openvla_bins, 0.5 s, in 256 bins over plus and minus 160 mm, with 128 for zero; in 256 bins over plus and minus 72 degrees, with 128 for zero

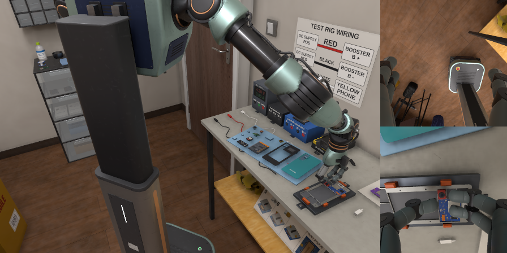R 504 196 1007, 7 84 53, 90 -28 33, 13, tips 0 -16 130, 12 14 131, -12 15 131. L -202 -309 1487, 6 84 53, 89 19 -41, 126, tips 0 75 145, 12 -74 147, -12 -74 147. Base. Camera 775, -6 -84 -54

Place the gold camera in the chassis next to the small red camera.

122 115 139 128 129 129 58 128 122 128 128 134 128 128 134 128 128 128 128 128 128 128 255 128 128 128 128 128 128 128 128 128 128 128 128
